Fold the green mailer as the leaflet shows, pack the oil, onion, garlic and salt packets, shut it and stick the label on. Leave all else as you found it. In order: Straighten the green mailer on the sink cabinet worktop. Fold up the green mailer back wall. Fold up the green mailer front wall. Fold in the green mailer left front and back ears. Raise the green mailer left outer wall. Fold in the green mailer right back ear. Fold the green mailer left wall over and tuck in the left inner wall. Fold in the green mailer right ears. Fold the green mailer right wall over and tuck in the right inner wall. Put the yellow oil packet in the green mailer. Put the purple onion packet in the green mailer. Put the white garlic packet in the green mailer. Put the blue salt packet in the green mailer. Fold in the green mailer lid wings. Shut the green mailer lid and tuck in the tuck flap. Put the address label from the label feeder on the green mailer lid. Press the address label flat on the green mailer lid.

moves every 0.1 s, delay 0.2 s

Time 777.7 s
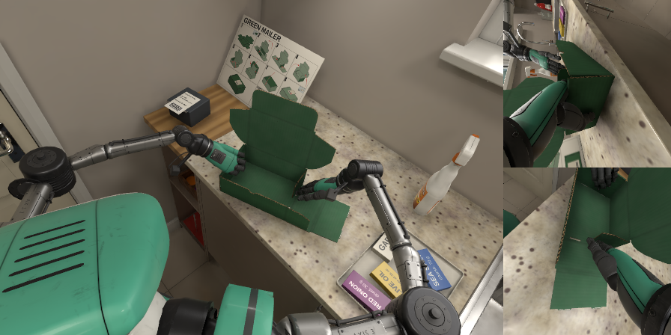C549 R563688374517596476441529576029t556604574i527644597m504652603r483645597l460623585e581638286 L497691416537576553420496560003t516463624i523444626m504446624r488448622l473448609e390643367

R478497514495518501500m500502498e495495520
R482497516495517502500
R485498516496516502500m500502497
R488499515497515503500
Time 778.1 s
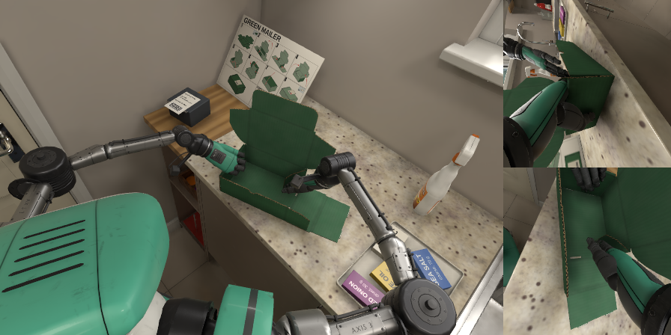C549 R549685376510593465467536587029t556604574i527644596m505653603r483645597l460623585e579637294 L497691416537576553420496560003t516463624i523444626m504446624r488448622l473448609e390643367

R491499516499514504500r499500500
R492500516499514504500m500500501
R492500516499514504500m500499501
R493500514499512503500
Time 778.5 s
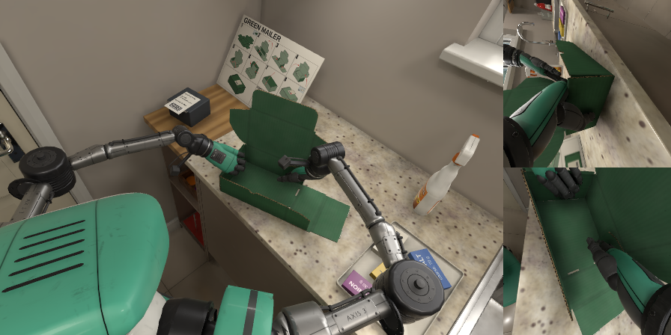C549 R543684382497592461485538591030t556604574i526644596m505654601r483643600l460623585e577637300 L497691416537576553420496560003t516463624i523444626m504446624r488448622l473448609e390643367

R499499502500501500500m498501498r499503498
R506498487501490497500r499503497
R509496478501484495500m498503497r499504496
R511494477501482495500r500501498
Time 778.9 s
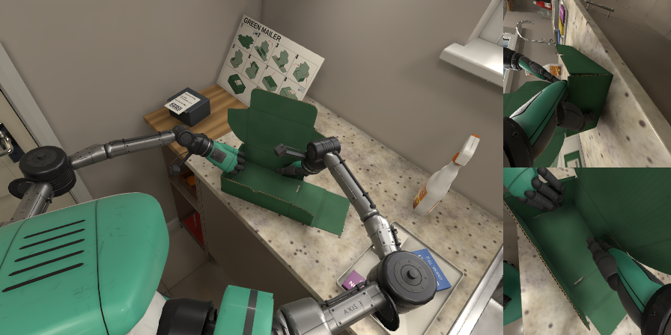C549 R541684385490591461494539592029t556604574i526644596m505652603r482643600l460623585e576637302 L496691417536577553420496559003t517463624i523444626m504446624r488449622l473448609e390643367

R514492481502482496500r500499500
R517490485503482498500m501500500
R520488489504483499500m501499501
R525487492504483500500
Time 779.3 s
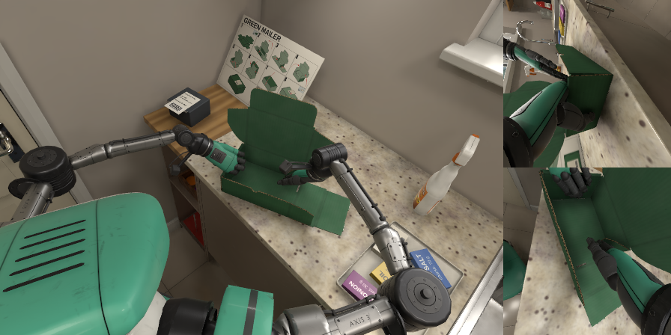C549 R546681375506593463473537589030t556604574i526644596m503654601r482645597l460623585e579636294 L496691417536577553420496559003t517463624i523444626m504446624r488449622l473448609e390643367

R531487493504483501500
R538490493503483502500
R545495493502485504500
R549500492501487506500
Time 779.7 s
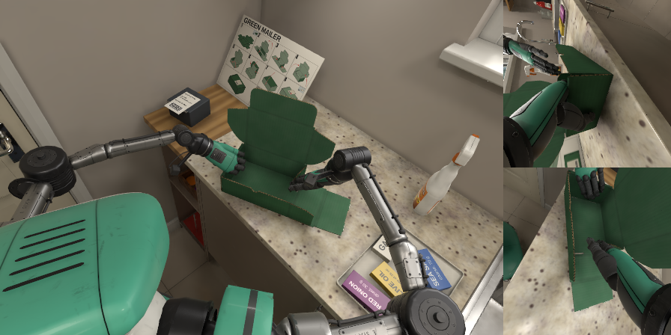C549 R557675371516595472451532581030t556604574i526644596m504653602r482644597l460623585e581636286 L496691417536577553420496559003t517463624i523444626m504446624r488449622l473448609e390643367

R543502483500487507500
R530502471499487507500
R509501462499489506500
R489500457499491505500
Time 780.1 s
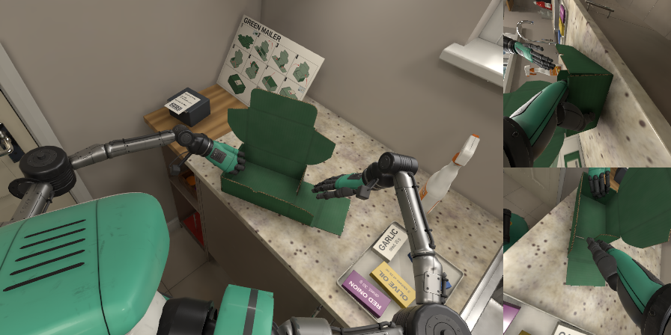C549 R578674363513597479430524568030t556604574i526644596m504653602r482644597l460623585e581637277 L497691417536577553420496559003t517463624i523444626m504446624r488449622l473448609e390643367

R479499455498492504500
R478500456498494504500
R485500472498496503500e497502475
R494500491e500504492
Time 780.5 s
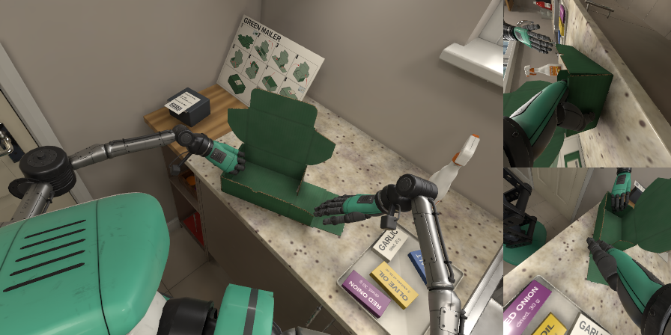C549 R574674346509597479421520558030t556604574i526644596m504653602r482644597l460623585e581637264 L497691417536577553420496560003t517463624i523444626m504446624r488449622l473448609e390643367

Li497519492r501504498
hold
R499504501
R493519499500499501500
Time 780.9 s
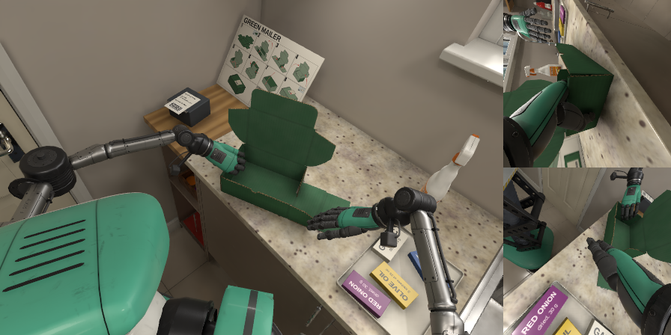C549 R569674339508597479418518555030t556604574i526644596m504653602r482644597l460623585e580637258 L497691416536577553420496560003t517463624i523444626m504446624r488449622l473448609e390643367

R486536497500497501500
R482537504500497500500
R482527515500499499500
R497514526501500497500
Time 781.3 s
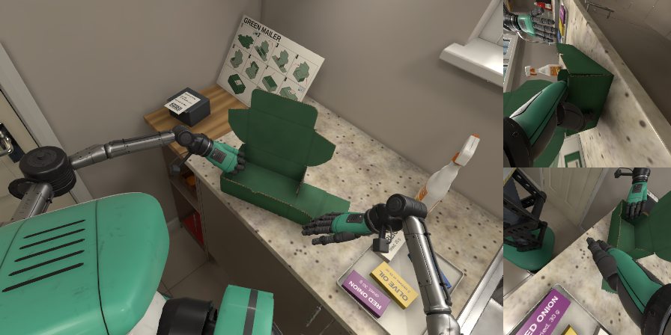C549 R565684338508597478417518553030t556604574i526644596m504653602r482644597l460623585e579638257 L497691416536576553420496560003t517463624i525444626m504446624r488449622l473448609e390643367

R516504532502501495500
R523499535502501494500l500499501
R521496537503499494500
R508493539502498493500r499499501l500501500
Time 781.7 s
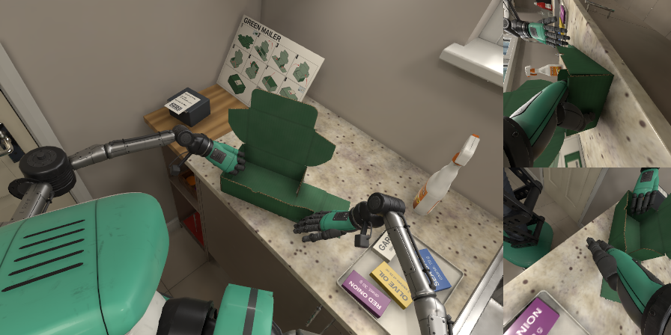C549 R566689347512597479418521553030t556604574i526644596m504653602r482644597l461623585e581638265 L497691416536576553420496560003t517463624i525444626m504446624r488449622l473448609e390643367

R493491540500498492500r499499501
R485493541498496492500r499500501
R482496540497494493500r500501499l500500499e491495546
R477495533493495494500r500502499
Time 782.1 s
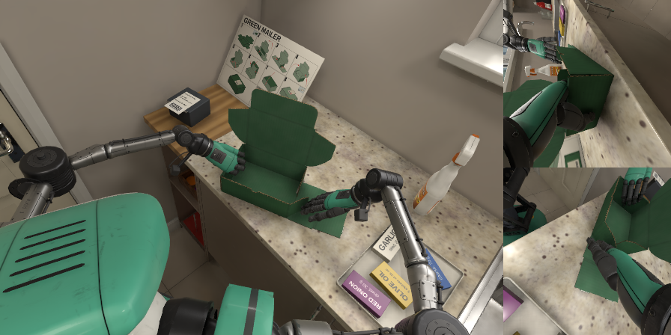C549 R570686363522596481419529551029t556604574i526644596m505652603r483643599l460624585e581638281 L497691416536576553420496560003t517463624i525444626m504446624r488449622l473448609e390643367

R472491524490498495500r500501499
R470490510491501495500m500501499
R473490497493502495500i501501499l499502498
R478492490495503496500r500501499
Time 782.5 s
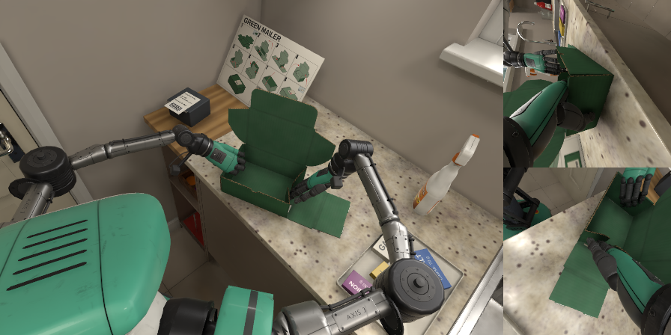C549 R561683377531591473419541542029t556604574i526643598m504653602r482645598l461622587e577636301 L497691416536577553420496560003t517463624i525444626m504446624r488449621l473448609e390643367

R483494489496503497500i501501498
R490497493i501500499l500501499
Ri502501498l500501499
Ri502501499
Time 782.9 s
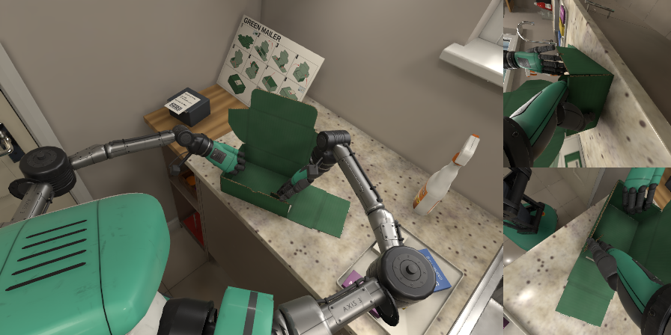C549 R551679374536586464424549542030t556604574i526643597m504654601r482645597l460623585e575634304 L497691416536576553420496560003t517463624i525444626m504446624r488449621l473448609e390643367

Ri502500500l500501499
Rl500499500
R501500502i501500500
R509497509501498502500
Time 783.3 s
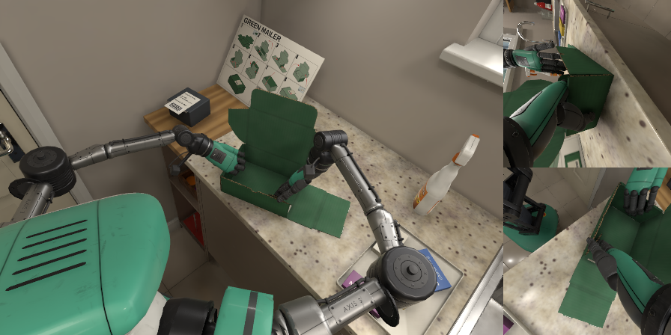C549 R550679373536586463424549542030t556604574i527644596m504654601r482645597l460624584e575634304 L497691416536576553420496560003t517463624i525444626m504446624r488449621l473448609e390643367

R519492516503497504500i501500500l500500501
R528485515506497504500i501500500l498500500
R533479508508498504500
R533476495510501505500l497497503
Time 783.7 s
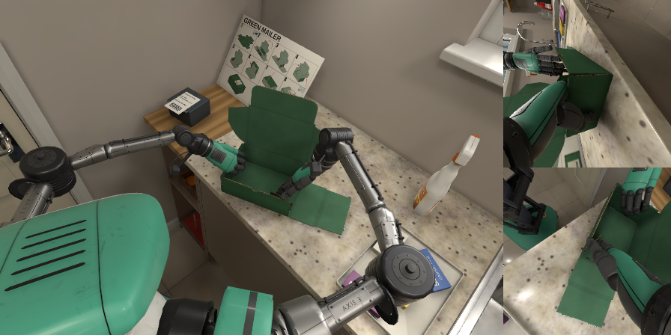C549 R555677377534588467421545540030t556604574i527644596m504654601r482645597l464623585e575634305 L497691417536576553420497560003t518463624i525443626m504447624r488450621l473448609e390643367

R531476481511505505500l495502497e515495459
R526483467510510506500
R521490459508513507500i499500500l499503496
R523500458508513508500l501500500 L500509499
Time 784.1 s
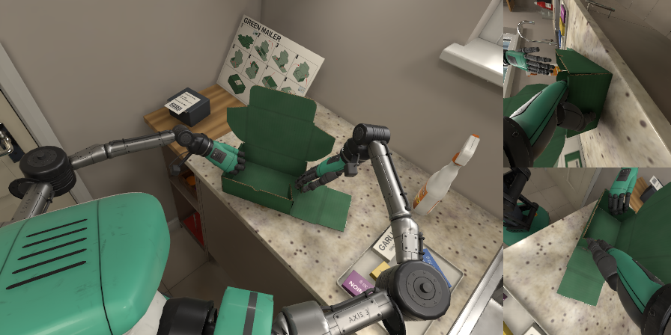C549 R567668373528594479419535547030t556604574i528644596m504654601r482645597l461620589e578633295 L497691417536576553420497559003t518463624i525443626m504447624r488450621l473448609e390643367

R528508460508512508500 L499506499
R532515462508510509500l500502497 L499505499500501499500
R533519464509509510500l499503496 L498503500499501496500
R534523467509508510500 L497504500498501494500
